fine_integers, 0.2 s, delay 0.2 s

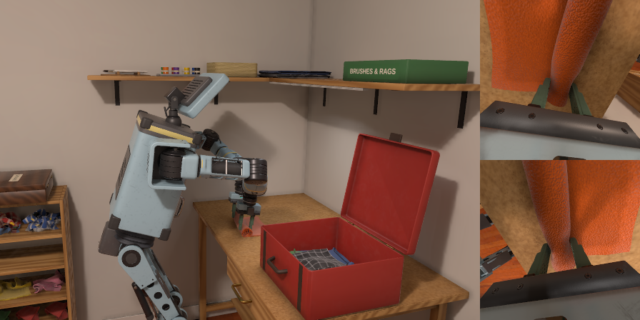R 416 30 32, -15 -1 -99, 99 -1 -15, 40. L 429 209 31, -13 -1 -99, -99 1 13, 37. Base. Camera -142 -1782 767, 27 94 -21, 96 -28 2
41612,2963,3247,-21642,-21339,1656,3991,42893,20933,3092,21463,-21589,-1273,3683,0,0,0

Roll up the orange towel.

41316,2955,2960,-22481,-22131,-52,3988,42553,20951,2844,22250,-22378,365,3982,-6,3,-1
